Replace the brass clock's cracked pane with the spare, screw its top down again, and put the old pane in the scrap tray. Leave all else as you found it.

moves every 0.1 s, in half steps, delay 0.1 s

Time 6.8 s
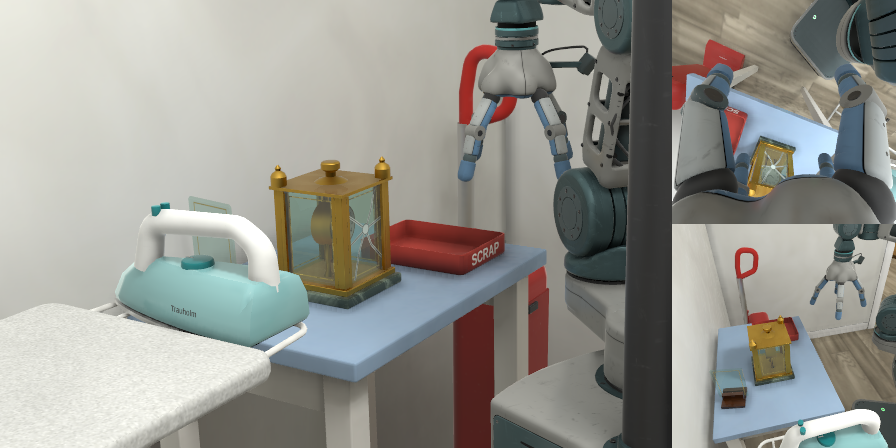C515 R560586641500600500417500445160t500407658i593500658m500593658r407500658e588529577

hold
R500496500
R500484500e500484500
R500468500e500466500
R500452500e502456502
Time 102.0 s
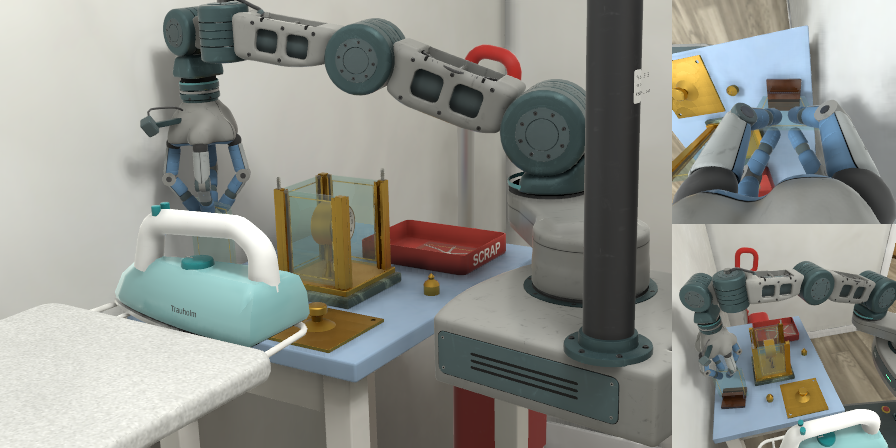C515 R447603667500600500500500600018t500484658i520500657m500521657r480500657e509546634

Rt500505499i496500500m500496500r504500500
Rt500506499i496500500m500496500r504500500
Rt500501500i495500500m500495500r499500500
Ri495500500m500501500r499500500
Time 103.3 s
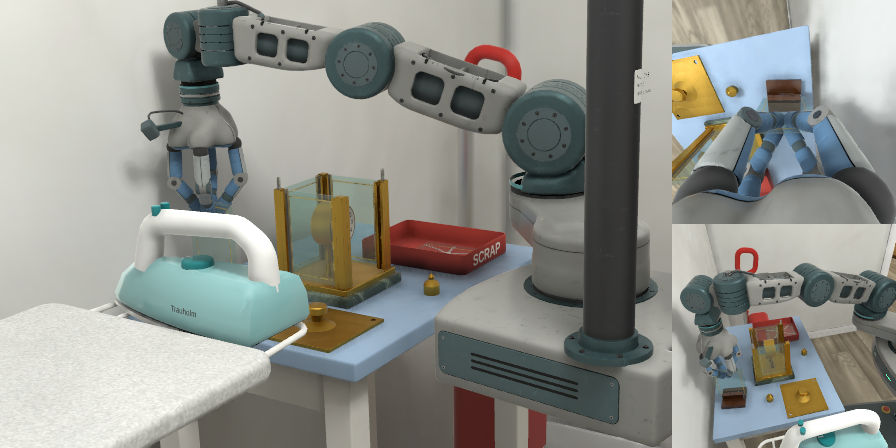C515 R447604667500600500500500600005t500490657i512500657m500513657r485500656e509547634

R500466500500498500500
R500442500500490500500
R502422500500478500500
R506410501500458500500
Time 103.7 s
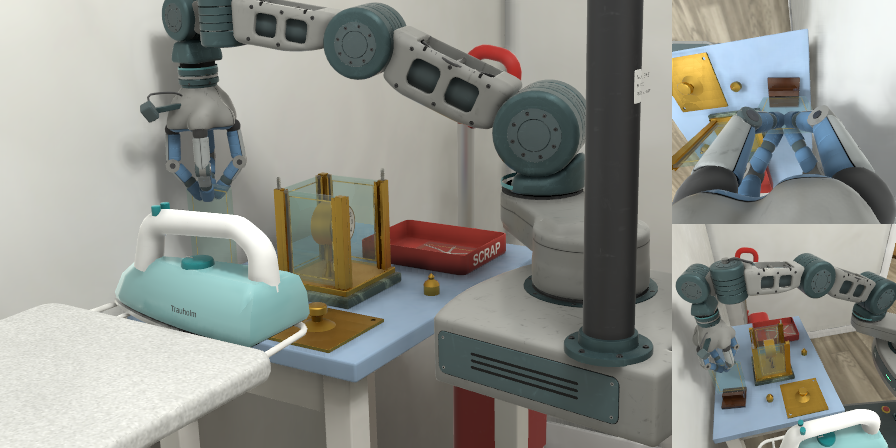C515 R447595667500600500495500600005t500490657i512500657m500513657r485500656e508540633

R511408502500440500500
R518408501498430500500
R531406501500426500500e515436479
R547408505500424500500e523446478
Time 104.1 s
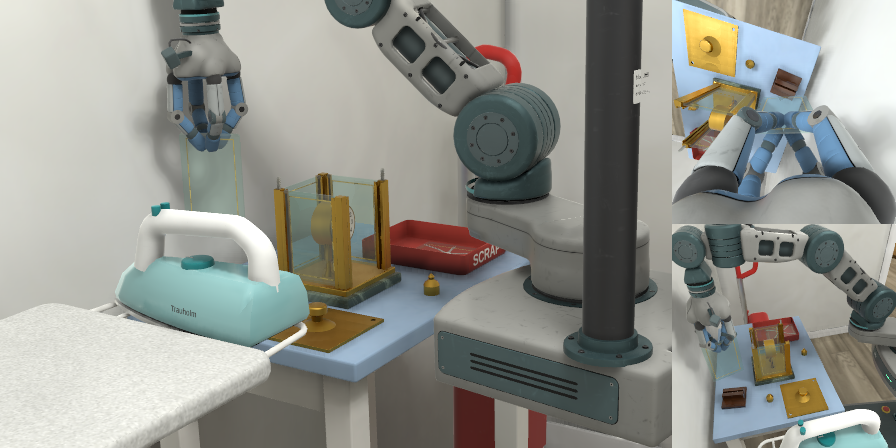C515 R449576667500600500452500588005t500490657i512500657m500513657r485500656e510523630

R559412501500422500500e534462486
R573422502500420500500
R588432506500420500500
R597448500500420498500
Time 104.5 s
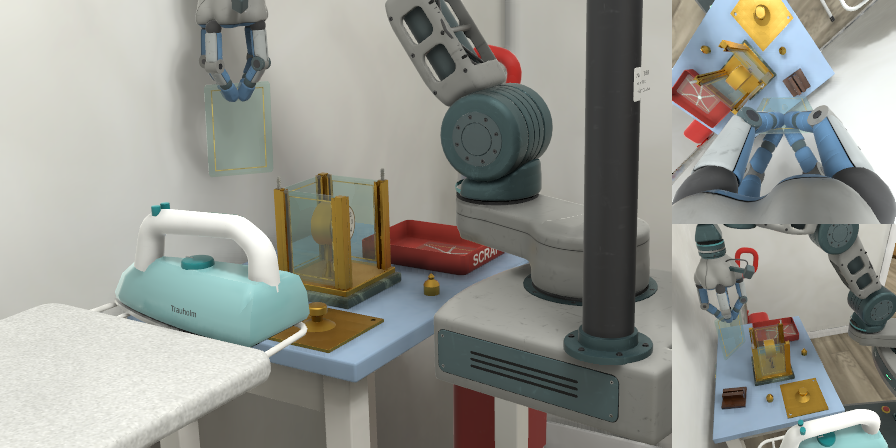C515 R463558667499600501412499547005t500490657i512500657m500513657r485500656e518513627

R600464494500418498500
R604480489498428498500
R607492485498444498500
R604508479498466498500
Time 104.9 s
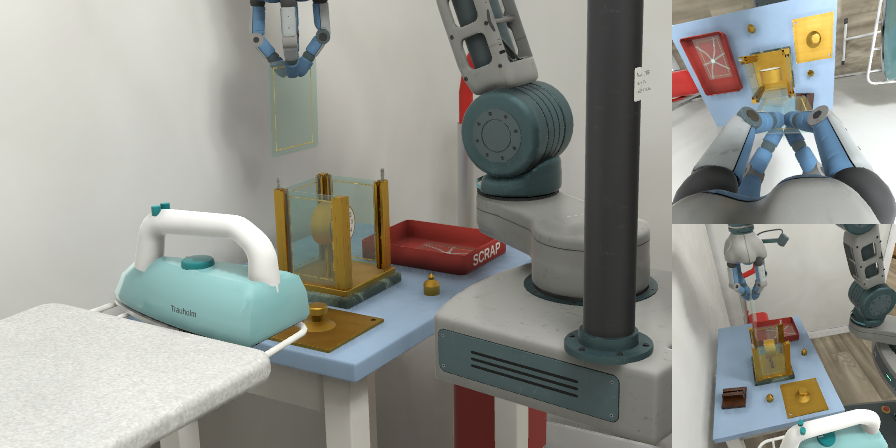C515 R484551665500600500400500494005t500490657i512500657m500513657r485500656e537506624

R600524478500486500500
R580536479
R552542485
R527540492
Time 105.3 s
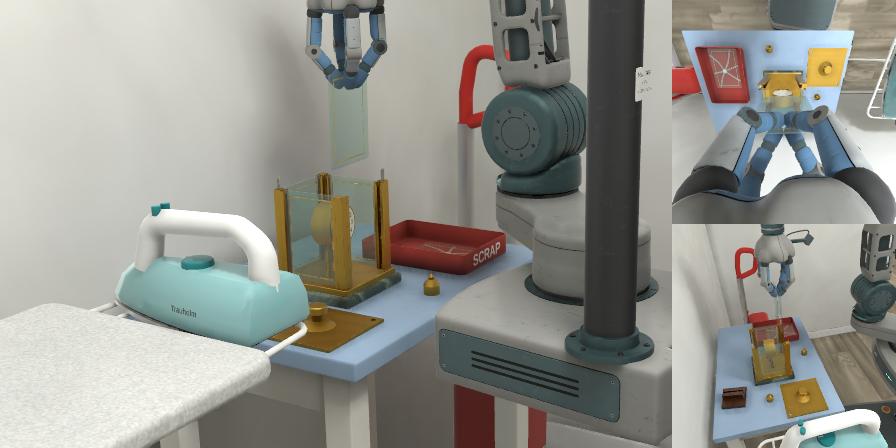C515 R503557660499600501401499483005t500490657i512500657m500513657r485500656e557502616

R510530496i484499490m501484491r514499492
R502518500
hold
R500502500
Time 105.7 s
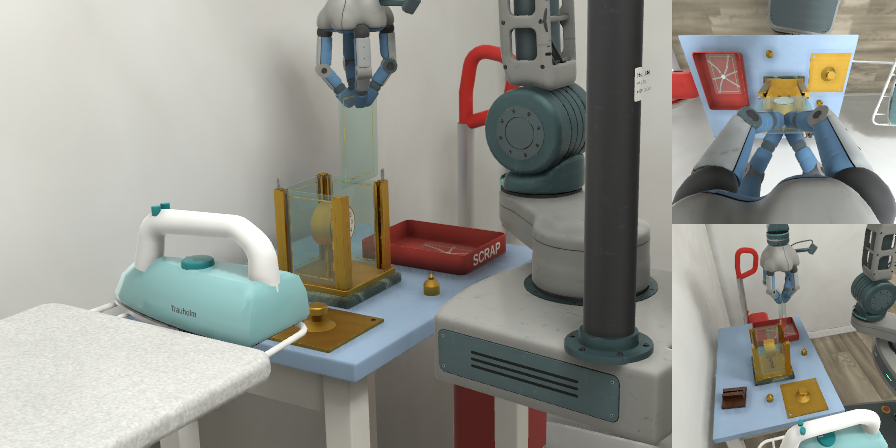C515 R505563660500600500401500483005t500490657i512500656m500513657r485500656e561502614

hold
hold
hold
R498500500500500498500
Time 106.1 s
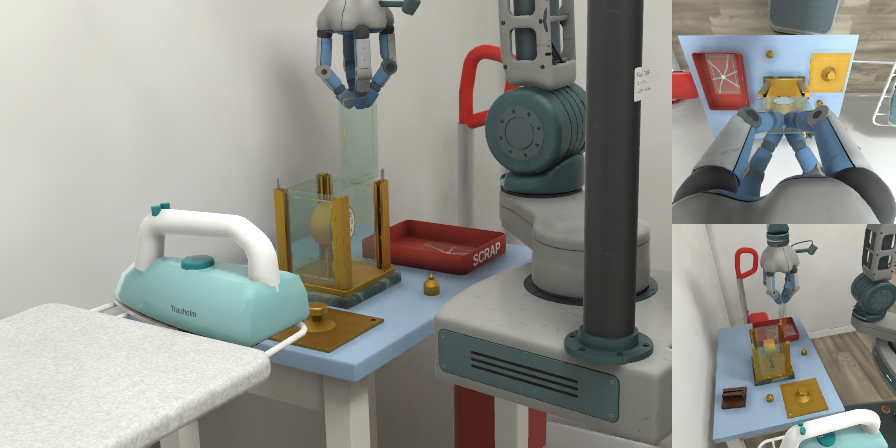C515 R505563660500600500401500483005t500490657i512500656m500513657r485500656e561502614

R498504498499504496500
R498508498499506494500i484499490m501484491r514499493
R500508498i484499490m501484491r514499493
R500508500i484499490m501484491r514499493
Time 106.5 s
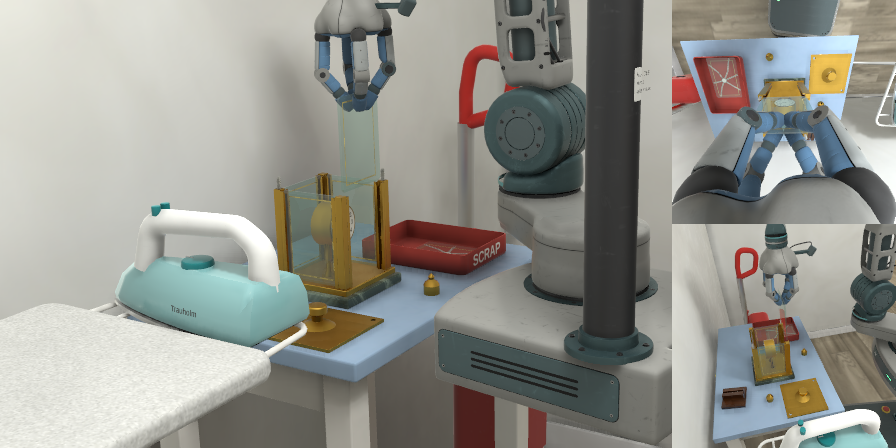C515 R505564659503600500401503486005t500490657i511500656m500513657r485500656e559502615

R500510500i484499490m501484491r514499492
R500512500i484499490m501484491r514499492
R500512500i484499490m501484491r514499492
R502510500i484499490m501484490r514499492
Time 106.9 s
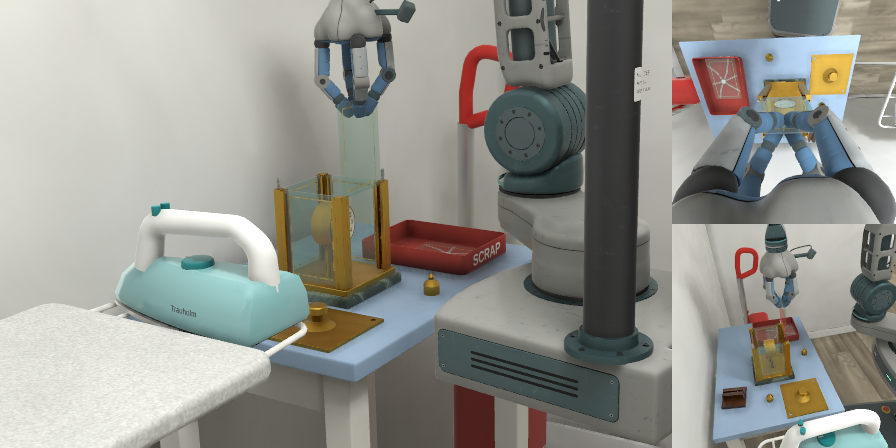C515 R505567659503600500401503486005t500490657i512500656m500513657r485500656e559502615

Ri484499490m501484491r514499493
Ri484499490m501484491r514498493
Ri484498490m501484491r514498492
Ri484498490m501484491r514498492
R500504500i484498490m501484491r514498492
R500526500i484498490m501484491r514498493
